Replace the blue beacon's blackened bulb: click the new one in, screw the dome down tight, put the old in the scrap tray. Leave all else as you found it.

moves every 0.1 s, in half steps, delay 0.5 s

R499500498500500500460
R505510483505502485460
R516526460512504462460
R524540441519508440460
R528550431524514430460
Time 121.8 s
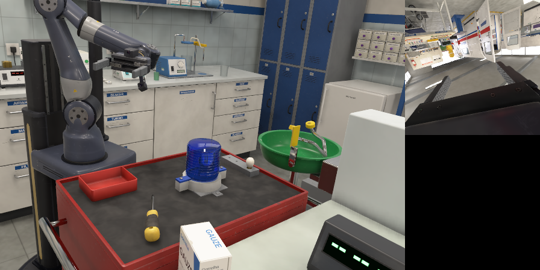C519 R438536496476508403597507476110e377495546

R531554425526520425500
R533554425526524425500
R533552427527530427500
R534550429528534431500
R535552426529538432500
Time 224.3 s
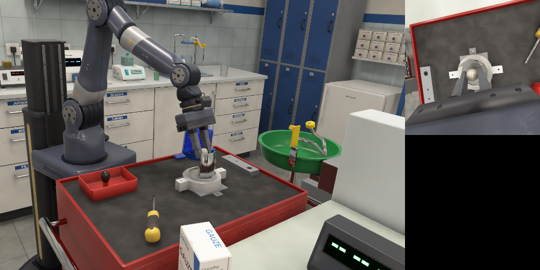C519 R506589480530591473433500426024e423498533

R498498501
hold
R500500500
R503504501
R503506501
R500508500
R497510499
R497510499
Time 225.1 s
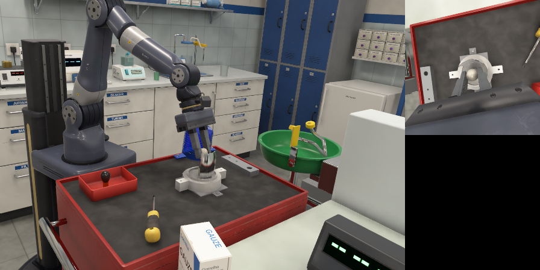C519 R506589480531591473433500426024e422498533

R498508501
R498508501
R498508501
R497508499
R497510499
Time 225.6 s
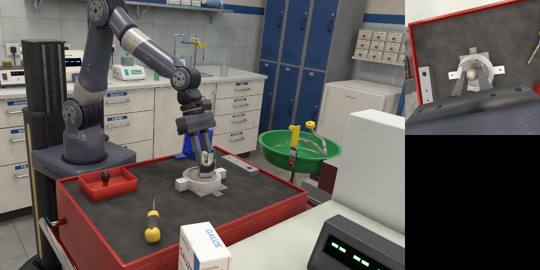C519 R506592480531591473433500426024e424498532

R498510501
hold
R498500501
hold
hold
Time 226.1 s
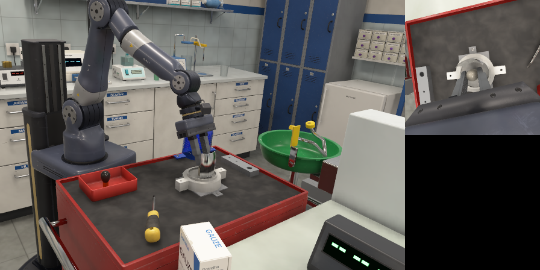C519 R506594480531591473433500426024e425499532

hold
hold
hold
R499504498
R497510499
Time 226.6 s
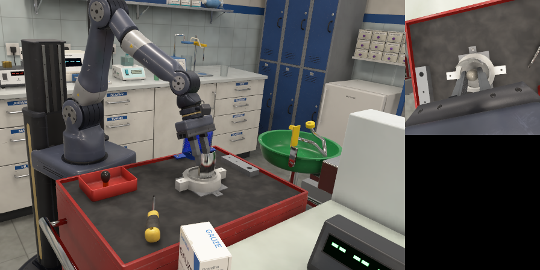C519 R506595480531591473433500426024e425499532

R497516499
R498520501
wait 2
R497526499
R497532499
hold
R498532501
hold
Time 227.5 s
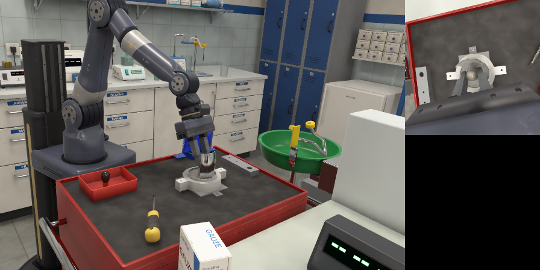C519 R506595480532590472433501426024e425499532

hold
R498518501
R499506498
R499500498
R499494498
hold
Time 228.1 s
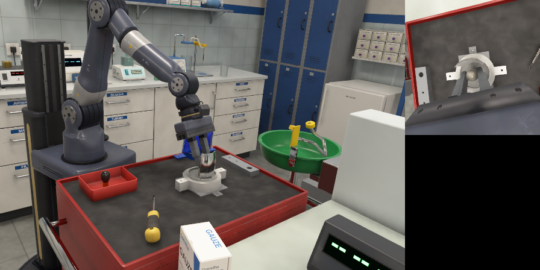C519 R506595480532590471433501426025e425499532

hold
R498498501500500500500
hold
hold
hold
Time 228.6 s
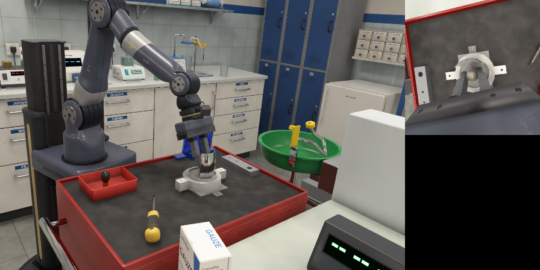C519 R506595480530591473433500426024e425499532

R497498499500500500518
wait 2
R498500501
R498498501
R497468503
R494430506
R490418525500502500500
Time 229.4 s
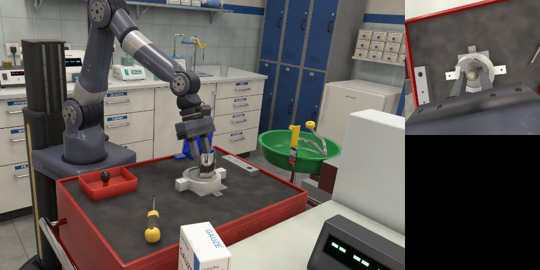C519 R506595480530591473433500426034e425499532

R488430549
R489460578503506501500
R490490603504510505540
R490504616504510505540
R489506619504510505540
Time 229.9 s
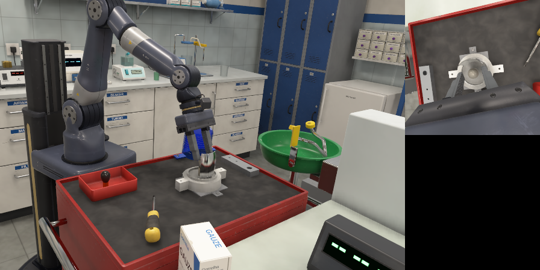C519 R506588481530591473433500426042e422497534

R490506616506510504540
R490508610506508504540
R492506590503508503537
R494504566503506503500
R497504539
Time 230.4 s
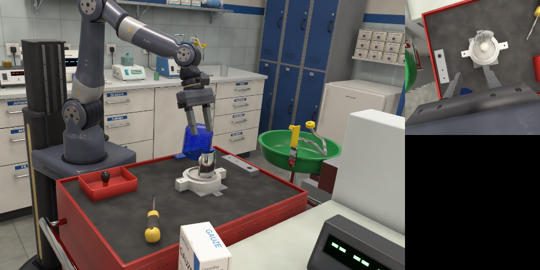C519 R503579504526593473428500431055e413494543

hold
hold
hold
hold
hold
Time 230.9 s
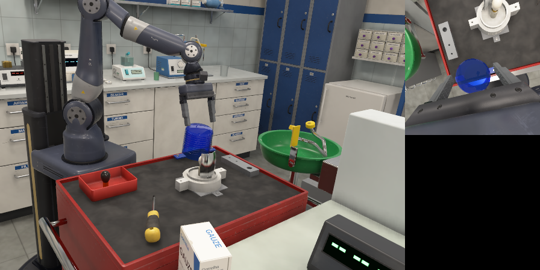C519 R502581531521594474423500437100e411494548

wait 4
R500500500
hold
hold
hold
R497522499
R497546497500502500500
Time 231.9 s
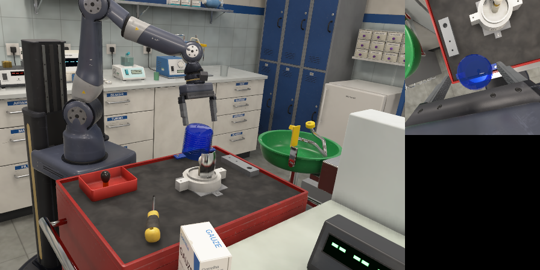C519 R502581533521594475423500437110e411494548

R497554497
R497552499
R498544501
R498534501501500502483
R497518499
hold
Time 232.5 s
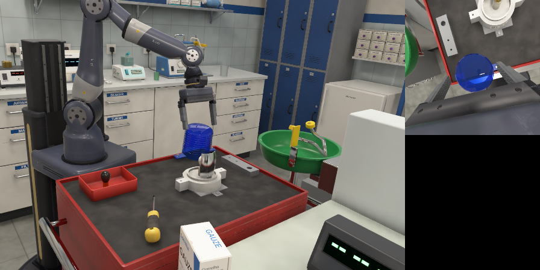C519 R502586533521594475422500437110e414494548

hold
hold
R499492498
R499488498499500498496
R498482501
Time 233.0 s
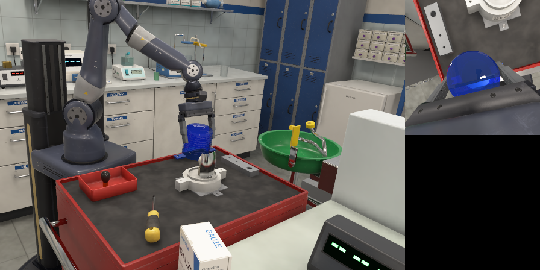C519 R502597533520595475422499437106e419495548

R498482501
R499486498
R499494498
hold
hold
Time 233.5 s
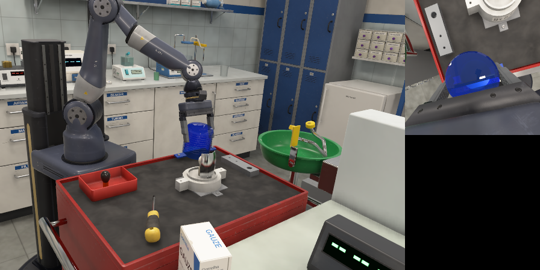C519 R502596532520595474422500437096e418495548

R499464492
R501430485499500498500
R500408477497498497500
R501404468495498498500
R504418452494500496500
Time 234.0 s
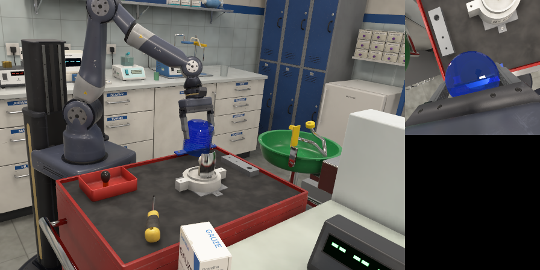C519 R502593532520594474422500437096e417495548

R507438436494500496500
R509462416496500495500
R509482399496500495500
R509492388494500494500
R510494386492500494500
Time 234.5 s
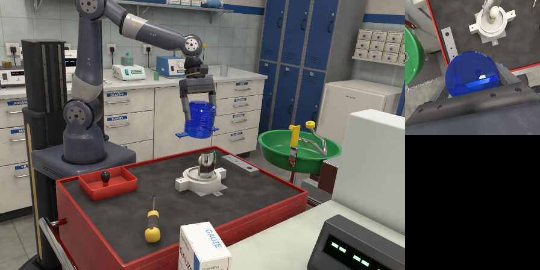C519 R502573526523593472423500436096e409493547

R509498388494500496500
R509502393494500496500
R505522420494500496500
R504544452
R501562478
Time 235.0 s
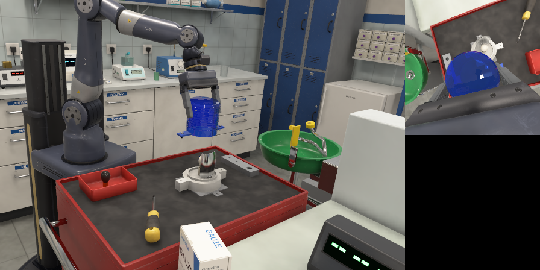C519 R504565501527591468423500436096e410494544

R499568496
R496558501
R496540501
R498520501
hold
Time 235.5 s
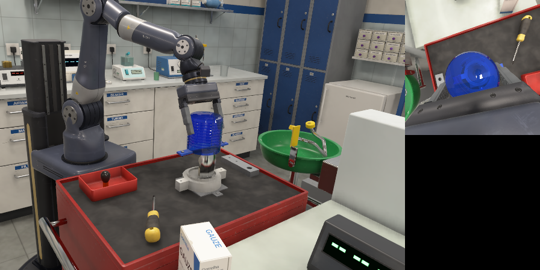C519 R506572479529589465423500436096e417495537

hold
hold
hold
hold
hold
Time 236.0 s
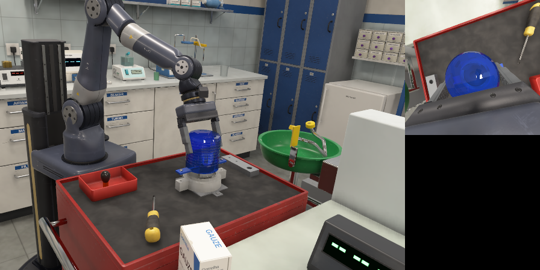C519 R506584479529589464423500436096e421497535

R498508501
R499518503
R501522502
R498520501
R497516499
R497514499
R498508501
R498502501
hold
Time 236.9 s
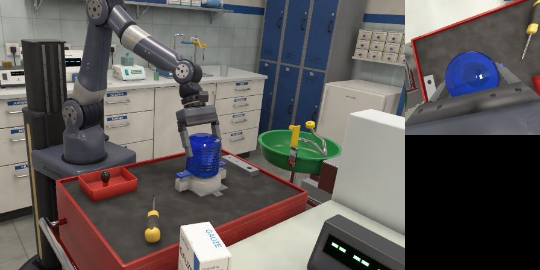C519 R506587480529589464423500436096e422497535

hold
R497500499499500498514
hold
R498500501
hold
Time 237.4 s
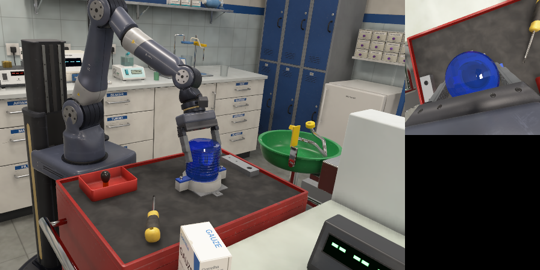C519 R507590479529589464423499436096e424498534

R498480501
R497446499
R496422495502502499500
R493418486504502501500
R485444463513506500500
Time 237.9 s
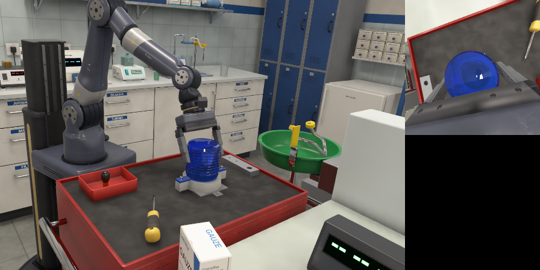C519 R506591479530588464423500436110e423498534

R472488433521512499500
R462520410526516501460
R460530404528518501460
R459532402528518501460
R457534403529518503460
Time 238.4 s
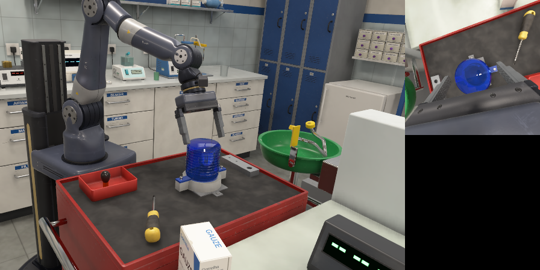C519 R505575477529589466422502437110e418496536

R458532407529518505460
R458532407527518505467
R458532405527518505500
R458532405527518505500
R462530412524518507500
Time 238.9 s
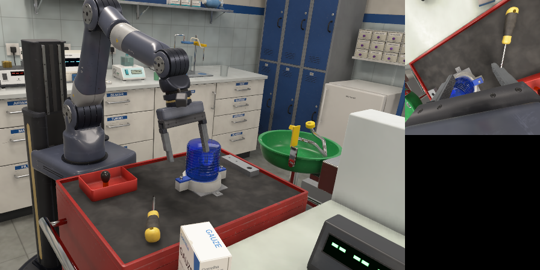C519 R495581453525596486413515453084e423501522

R465526419522516507500
R472520433517512507500
R476516443515510505500
R484510466510506503500
R491504486
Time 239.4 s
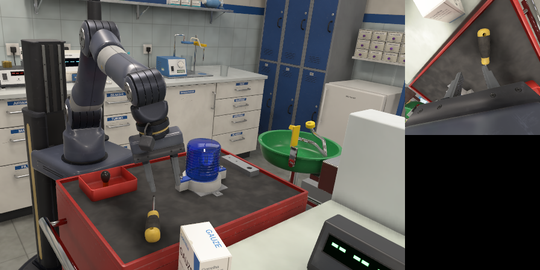C519 R483590427520598508406521473046e428516496

hold
R501496502
hold
hold
hold
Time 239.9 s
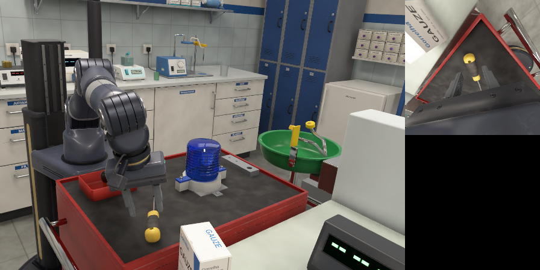C519 R476595412516596521403520485046e430539476

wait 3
R498498505
hold
R499496503
hold
hold
R506522500500502500500
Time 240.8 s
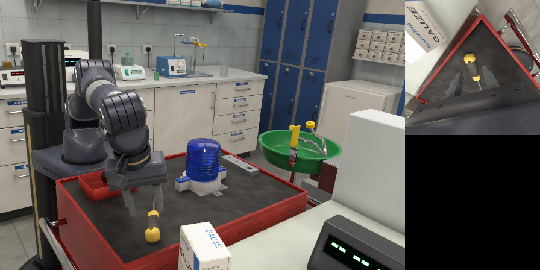C519 R477595412516597520403520485046e430539476

R513544500501504502500
R513554506
R510548509
R506540511
R503532509498500501484
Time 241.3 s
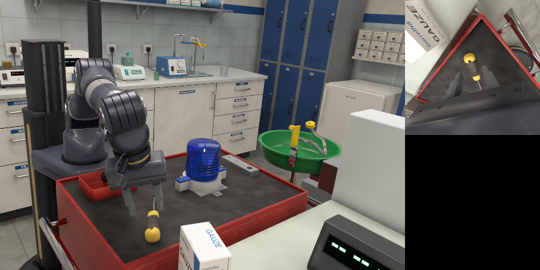C519 R477595412516597520403520485046e430539476

R502518506
hold
hold
R498498501499500498497
hold
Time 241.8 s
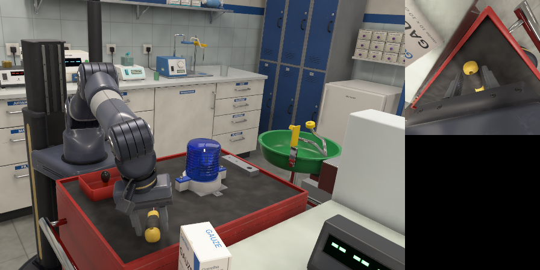C519 R480608413516597520403519487046e432541476

R498498501500500500500
hold
hold
R524464507502484482500
R550432514502466463500
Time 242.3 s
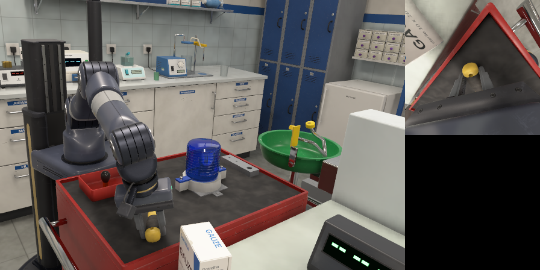C519 R480610414516597520403519486032e433541476

R562420525499456449500
R565424532496452440500
R558430539492452437500
R548434545487452434500
R530432549483456434500
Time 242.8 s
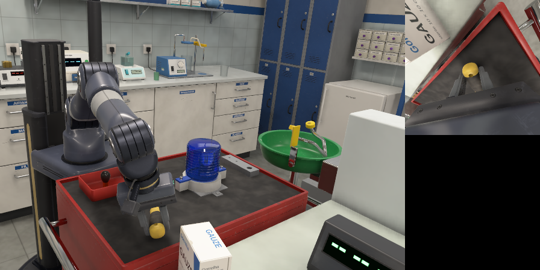C519 R482607414520596521405524482032e433541476

R512426551480462433500
R492424554476466432500
R473426556473468429500
R456432556469474430500
R442440557467478431500
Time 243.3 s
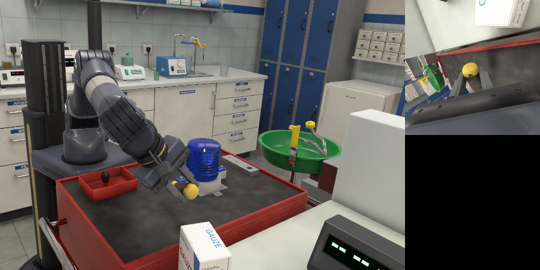C519 R499586424559574533453565440032e429534479

R428450560465484430500
R417464559465488430500
R411480559463494430500
R414498556465498436500
R440522540476500457500
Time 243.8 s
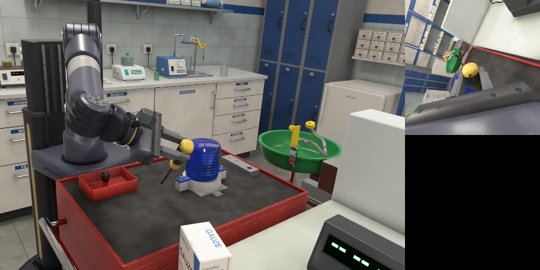C519 R494567439584537540515555418032e418518489

R468540522488500477500
R487540511
R498530505498498501500
R499516503494498513500
R500506500488498526500
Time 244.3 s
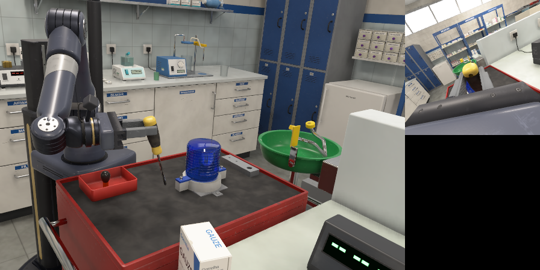C519 R472562454592495540540506409032e407510495

R499504503482498538500
R499504503480500545500
R499504503479500548500
R501504502479500548500
R500504500480500545500
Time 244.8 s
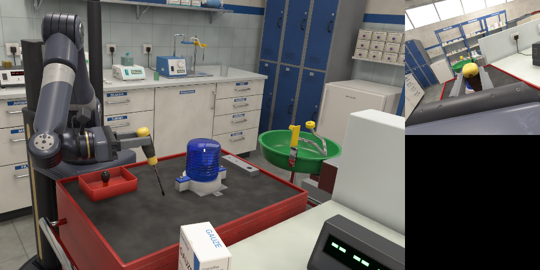C519 R469569456591495540540500408032e406513491

R498506501478498546500
R498506501479498548500
R498504501479500548500
R498504501478500546500
R498504501478500546500
